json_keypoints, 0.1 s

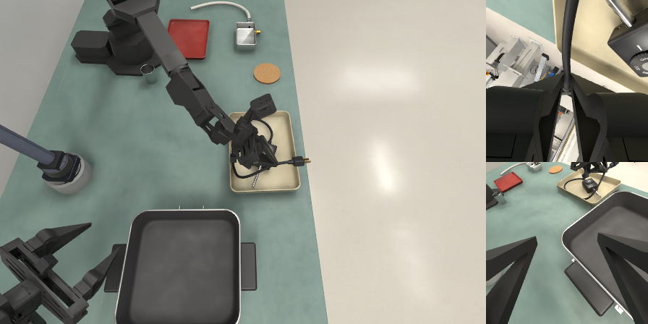R 215 -197 190, 42 74 -53, 83 -55 -12, 66. L 528 27 89, 78 -19 -60, -11 90 -43, 6. Camera 460 -278 664, -1 46 -89, 100 5 1
{"right": {"points": [164.4, -285.5, 253.2, 179.4, -173.1, 195.0, 250.4, -220.5, 185.1]}, "left": {"points": [434.5, 50.4, 160.8, 526.2, 39.1, 83.0, 529.1, 15.8, 94.2]}}

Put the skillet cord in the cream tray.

{"right": {"points": [164.5, -285.6, 253.1, 179.4, -173.1, 195.1, 250.4, -220.5, 185.0]}, "left": {"points": [437.8, 43.4, 171.8, 522.3, 35.3, 86.3, 527.4, 16.4, 95.9]}}
